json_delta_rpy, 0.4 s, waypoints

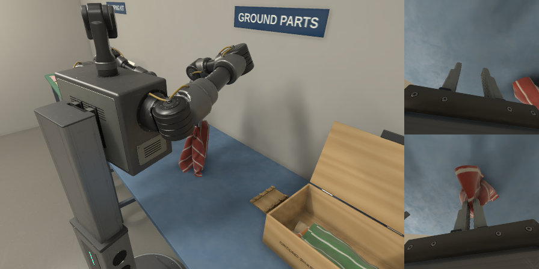R 490 0 231, 0 6 -100, 0 -100 -6, 9. L 436 297 134, 0 0 -100, 31 -95 0, 41. Base. Camera -370 -711 803, 68 54 -49, 62 -79 -1

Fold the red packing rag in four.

{"right": {"position": {"x": 19.9, "y": -0.4, "z": -3.9}, "rotation": {"roll": -0.2, "pitch": 0.1, "yaw": -0.1}, "grip": 0.06}, "left": {"position": {"x": 3.1, "y": -6.3, "z": -2.0}, "rotation": {"roll": 0.0, "pitch": 0.0, "yaw": 1.5}}, "base": {"forward": -0.2, "left": 0.0, "turn_left": 0.0}}
